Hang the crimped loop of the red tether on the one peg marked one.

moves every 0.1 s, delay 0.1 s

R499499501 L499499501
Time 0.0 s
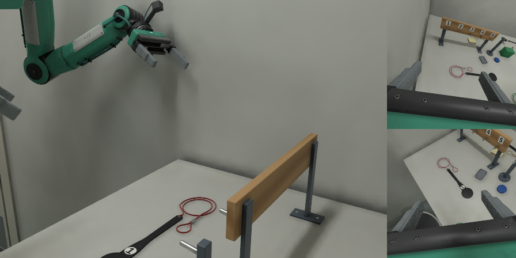C518 R429539403566567534549497413110e308537400 L486538508560549437435485426110e375549574

R499501501 L499501501
R499507501e500508500 L499507501e500508500
R499515501e500517500 L499515500e500517500
R499521501e499521500 L499521500e499521500
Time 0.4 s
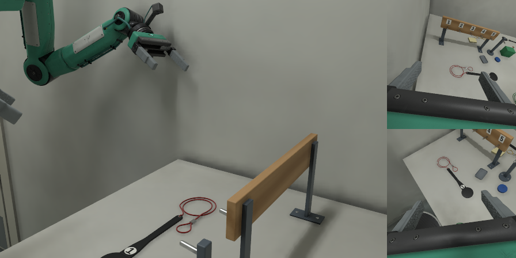C518 R429542403565567535549497413110e308538400 L486540508560549437435485426110e374550575

R499525500e498520502 L499524501e497520500
R499524500e498520502 L499524501e497520501
R499520501e500520501 L499521501e499520500
R499517501e500520500 L499518501e500519500
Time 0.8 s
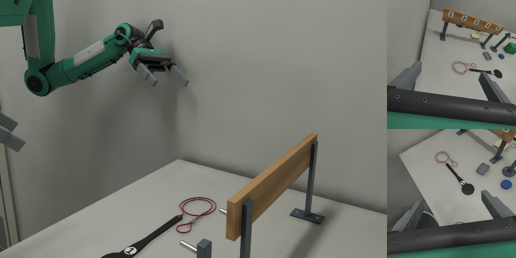C518 R429553403565567535549497413110e308548400 L486551508560549437435485426110e374560575

R499517501e500520499 L499517500e500520500
R499519501e500520500 L499519500e500520500
R499518500e500520500 L499519501e500520500
R499517500e500520499 L499518501e500520500
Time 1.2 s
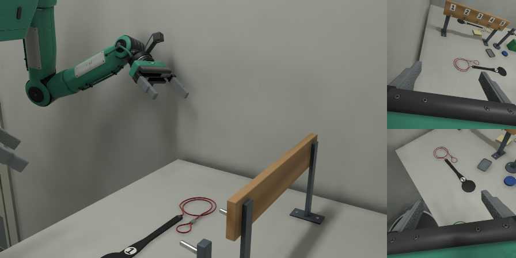C518 R429561403565567535549497413110e308556401 L486560508560549437435485426110e374568575

R499515501e501520498 L499515501e502521500
R499509501e502516497 L499508500e503516500
Le502507500
L499499501
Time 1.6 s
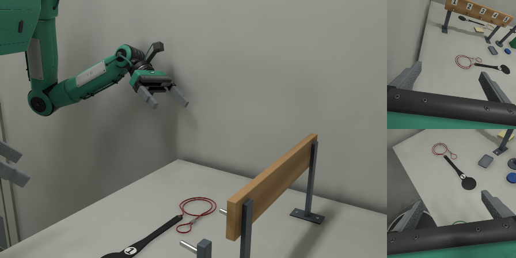C518 R429567403566567535549497413110e308565400 L486565508560549437435485426110e375577574

hold
hold
hold
R510501505500499500493
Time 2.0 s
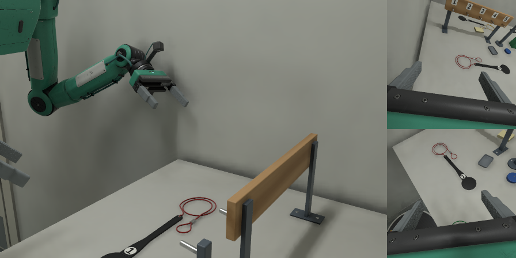C518 R429567403565567535549497413110e308565400 L486565508560549437435485426110e375577575

R521503511499499501485
R530505516499498501500
R537506519499497501491
R542507521498496502500e551516497
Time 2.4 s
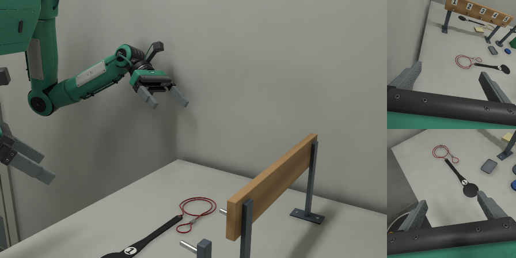C518 R439569408564568536551497414086e318568398 L486565508560549437435485426110e375577575

R544508522498496502490
R544509522498496502500
R543510522498495502490
R543511522498494503500e552505504
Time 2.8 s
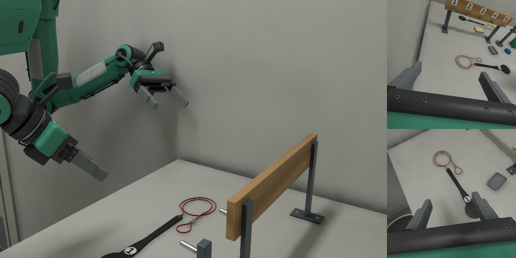C518 R459573418559572537557496418067e340574397 L486565508560549437435485426110e375577575

R542513521498494503491e550503506
R542515522498493503500e548500506
R542517521497492503492e547497506
R540520520497492503500
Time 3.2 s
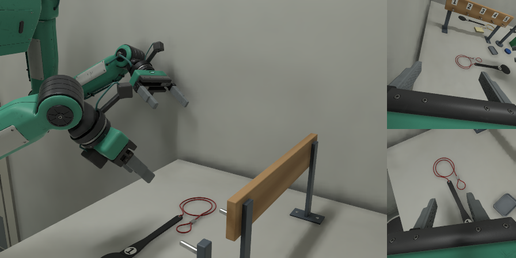C518 R478580428551576541565497424049e363575400 L486565508560549437435485426110e375577575

R539523520498491504493
R535527518498490504500
R532531516497490504500
R523533512498491503500e529492510
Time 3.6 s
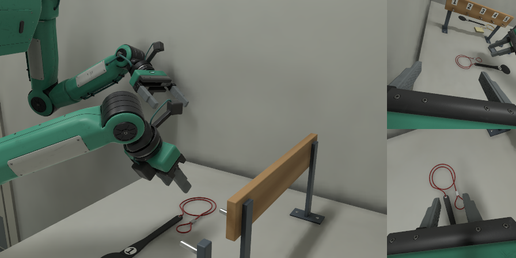C518 R496591437540580544576498435042e382572402 L486565508560549437435485426110e374577575

R515533509499492503500
R506527504
R502519501
R499510500
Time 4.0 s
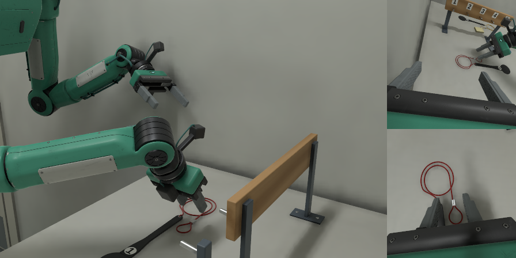C518 R502604440532583546582500442042e392569405 L486565508560549437435485426110e374577575

R499503500
hold
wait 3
R498498500
hold
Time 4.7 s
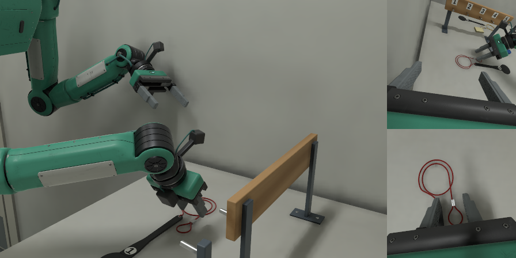C518 R502606440533582546581500442042e392569406 L486565508560549437435485426110e374577575

hold
hold
R499500500500499500492
R500503501
R500504501
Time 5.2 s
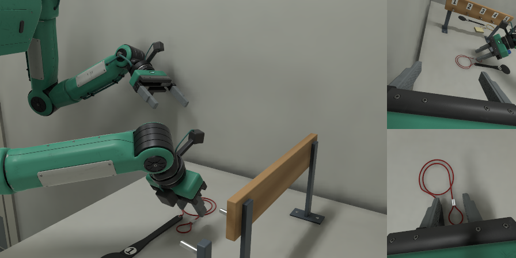C518 R502606440533582546582500442034e391569406 L486565508560549437435485426110e374577575

R500504501500499500491
R500505501
R500505501
R500504501500499500497
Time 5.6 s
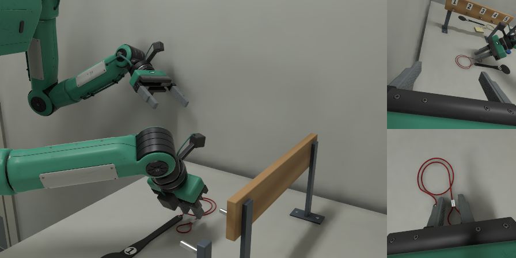C518 R502608441532582547583500443025e392569406 L486565508560549437435485426110e374577575

R499504501
R499504500
R499504500
R499503500
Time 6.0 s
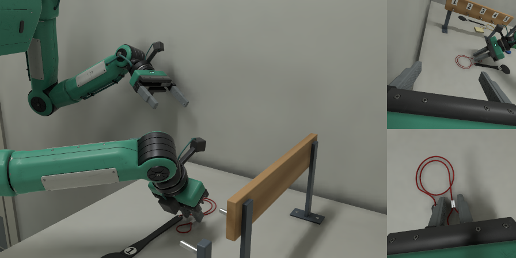C518 R502611441531583547583501444022e392569406 L486565508560549437435485426110e374577575

R499503500
R499503500
R499502500
R499499500
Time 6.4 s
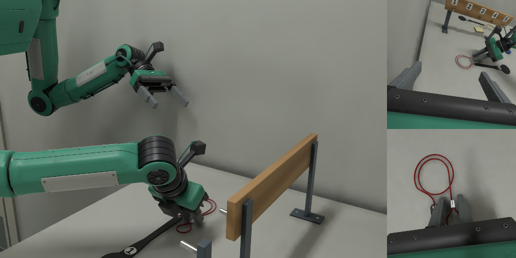C518 R502612441531582547583500444022e392569406 L486565508560549437435485426110e374577575

hold
hold
hold
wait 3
R499499500500500499478
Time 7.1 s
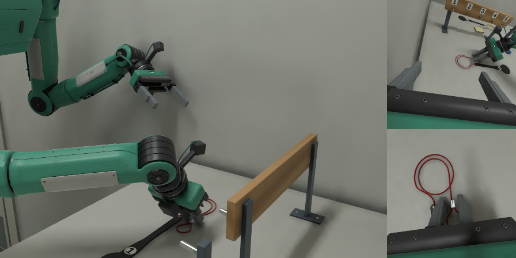C518 R502612441531583547583500444022e392569406 L486565508560549437435485426110e374577575

hold
hold
hold
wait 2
R501488501
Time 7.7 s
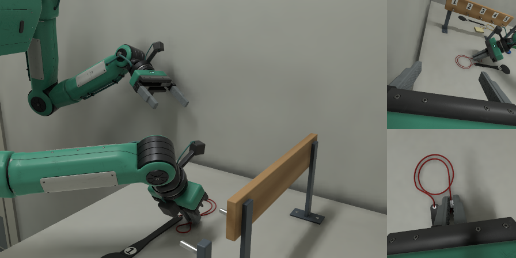C518 R502612441532582547583500444008e392569406 L486565508560549437435485426110e374577575

R503477503499499500500
R508474505493495496500
R512475506488490491500
R515476508484486489500
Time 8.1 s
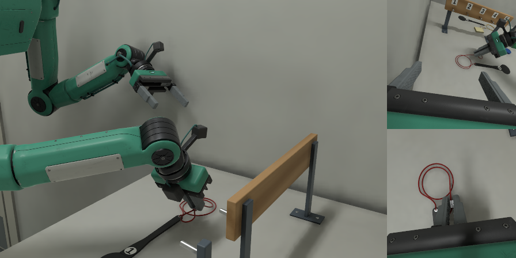C518 R505603443533584543586492449008e394568405 L486565508560549437435485426110e374577575

R517479509483485490500e520489499
R518482510482485490500e522488502
R519484511481485491500
R519485510481485492500
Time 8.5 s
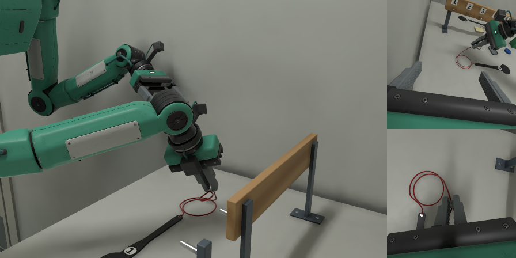C518 R513595447539588528591468475008e403563404 L486565508560549437435485426110e374577575

R520486510481484493500e529476490
R520488510481484494500e533468485
R520489508481485495500e532468492
R520489509481484495500e532468498
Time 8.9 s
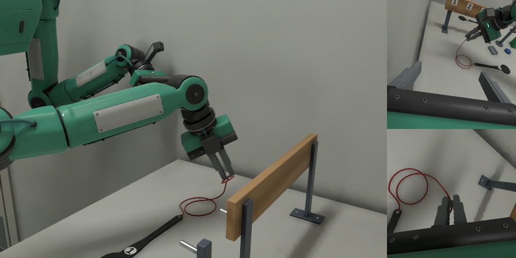C518 R522590452544589511589455509008e415552401 L486565508560549437435485426110e374577575

R520490510480484496500e534464500
R519491508480484498500e533463506
R519491508480484499500e530465512
R519492508480485499500e528467518
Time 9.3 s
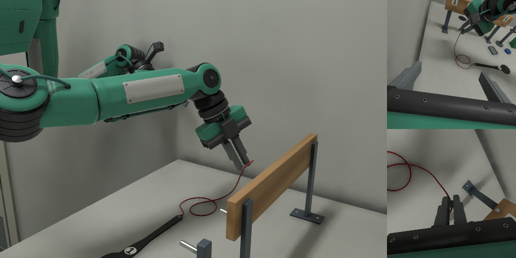C518 R531586456547588495580459544008e429538401 L486565508560549437435485426110e374577575

R517493506480486500500e526468521
R517493504479485502500e523469524
R515495502479486503500e518477528
R512497501482487503500e513484526
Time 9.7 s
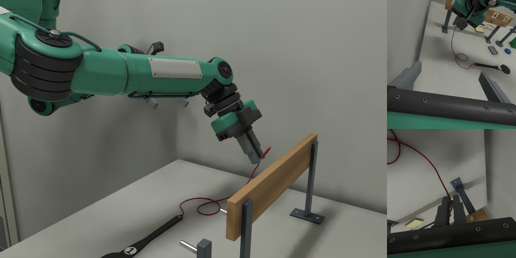C518 R539584458550585481569475568008e441523410 L486565508560549437435485426110e374576575

R510497500484489503500e511482523
R506497498488492502500e509486518
R503498497492495502500
R500499498496497501500
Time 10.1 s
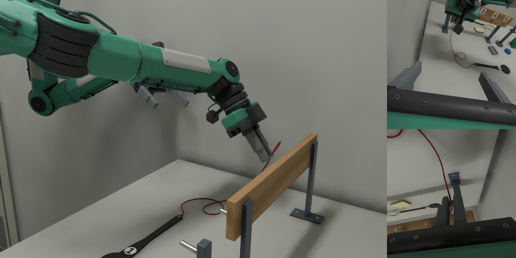C518 R544584458551580468556498583008e445516419 L486565509560549437435485426110e374577575

hold
R499499499
hold
hold
hold
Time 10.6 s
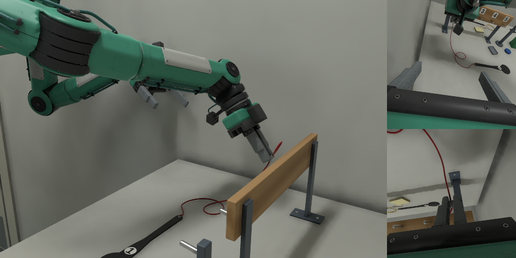C518 R545584458551579467554500584008e446515420 L486565508560549437435485426110e374576575

R501500499
R503502498
R505503497
R506503497
R507503496
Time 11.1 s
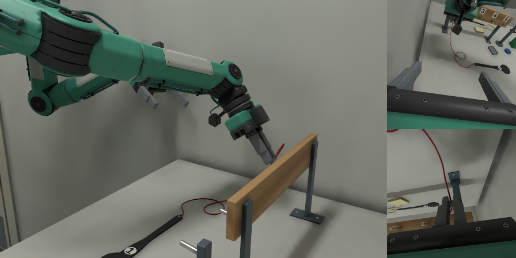C518 R546585458551580467554500584008e446516423 L486565508560549437435485426110e374576575

R507502495500501499500
R507501494
R507501494
R507502493
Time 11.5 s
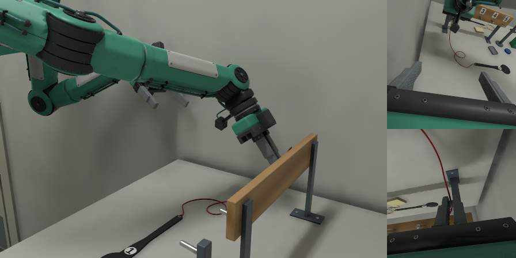C518 R550587456551579466555500583008e446516427 L486565508560549437435485426110e374576575

R507502494
R506502495
R503503496
R501503497
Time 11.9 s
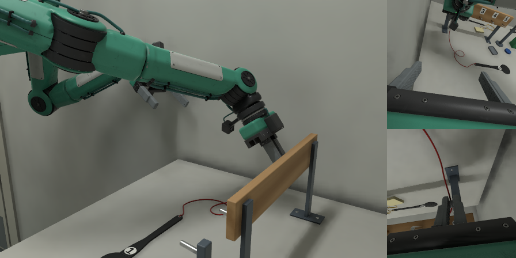C518 R554588454551579466555500583008e446516433 L486565508560549437435485426110e374576575

R499502498
hold
R498499499
hold
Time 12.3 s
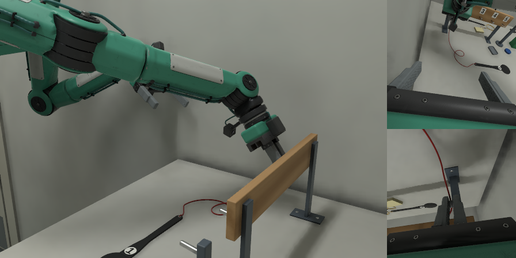C518 R555590453551579466555500583008e446516436 L486565508560549437435485426110e374576575

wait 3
R497498499
R497498498
hold
hold
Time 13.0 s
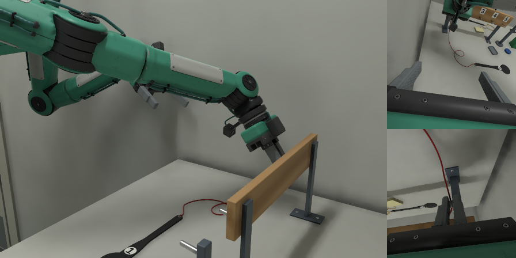C518 R555590453551579466555500583008e446516435 L486565508560549437435485426110e374576575

hold
R498498500500500500530
hold
hold
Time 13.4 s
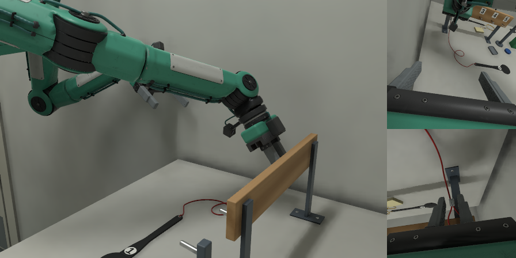C518 R555590453551579466555500583023e446516435 L486565508560549437435485426110e374576575

hold
R494496502500499500512
R488491506
R481484510
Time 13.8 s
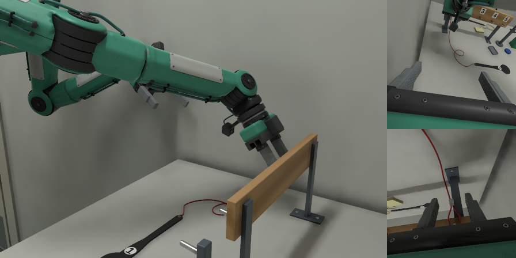C518 R553589454551579467554500584050e446516433 L486565509560549437435485426110e374576575

R475479514
R472477516
R474477515
R479481512
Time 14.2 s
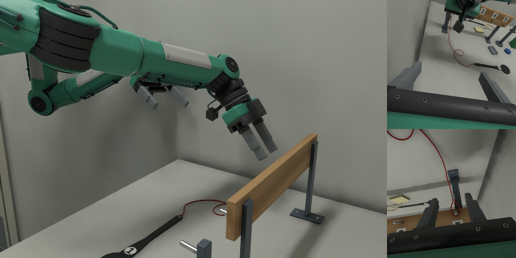C518 R543580460552579467554500584050e446514420 L486565508560549437435485426110e374576575

R485485509
R491491505
R495496502
hold
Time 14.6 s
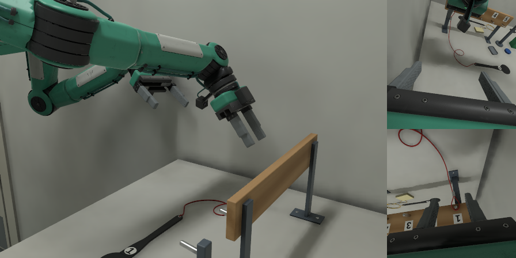C518 R538575464551579467554500584050e447511416 L486565508560549437435485426110e374576575

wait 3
R499499500
R500499501
hold
hold
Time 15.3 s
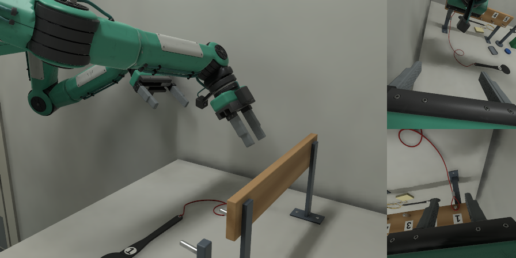C518 R538575464551579467554500584050e447511416 L486565508560549437435485426110e374576575

hold
hold
hold
R498499499
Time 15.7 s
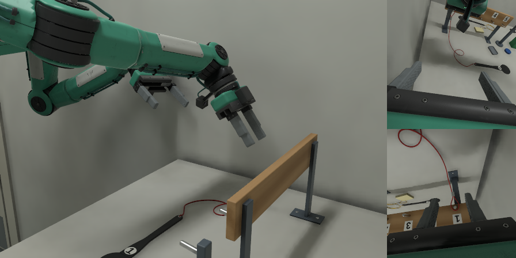C518 R538575464551579467554500584050e447511416 L486565508560549437435485426110e374576575

hold
hold
hold
hold
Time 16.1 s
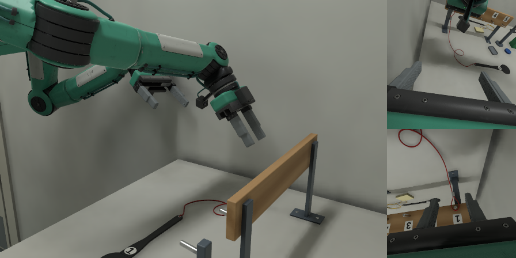C518 R538575464551579467554500584050e447511416 L486565508560549437435485426110e374576575

done
